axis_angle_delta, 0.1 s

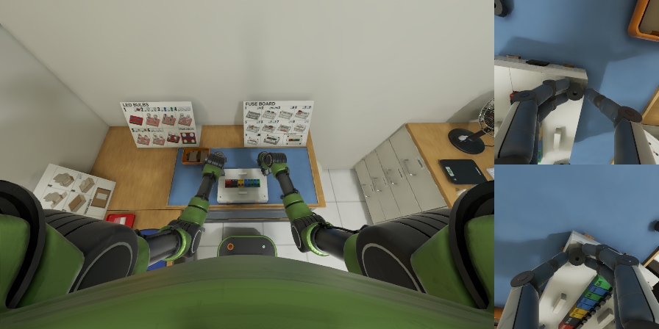R 538 -94 92, -1 0 -100, -84 -54 1, 21, tips 0 -21 145, 12 17 146, -12 18 146. L 536 149 92, -1 0 -100, 100 8 -1, 21, tips 0 20 144, 12 -19 146, -12 -18 146. Base. Head 0 63. Camera 96 0 1027, 45 0 -89, 0 -100 0

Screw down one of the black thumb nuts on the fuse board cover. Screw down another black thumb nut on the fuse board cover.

right position: 0.1 0.1 -0.1; rotation: 0.06 -0.28 -0.96 2.1; gripper: 3.0; thumb: 0.0 -0.3 0.0; index: 0.0 0.7 0.0; middle: 0.0 0.5 0.0
left position: 0.1 0.1 -0.1; rotation: 0.00 -0.21 -0.98 2.0; gripper: 2.5; thumb: 0.0 0.2 0.0; index: 0.0 -0.2 0.0; middle: 0.0 -0.2 0.0
base: 0.0 0.0 0.0
head: 0.1 -0.1
